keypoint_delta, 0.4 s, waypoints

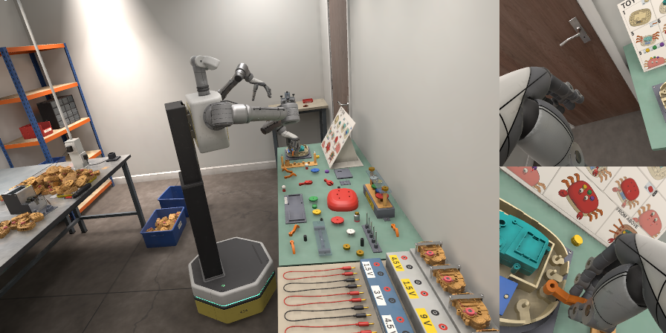R 178 748 1944, -4 99 -12, 96 1 -27, 6, tips 16 38 135, 26 61 135, 7 59 135, -11 46 60. L 21 430 2253, 0 100 0, -96 0 -28, 104, tips 9 10 133, 25 -112 135, 7 -113 135, -11 -113 131. Base. Camera 807, -6 38 92, 99 15 0

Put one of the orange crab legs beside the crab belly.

R494507488515502518504501521t500519494i498493498m498490495r500500500 L500500500500500500500500500 B500500500
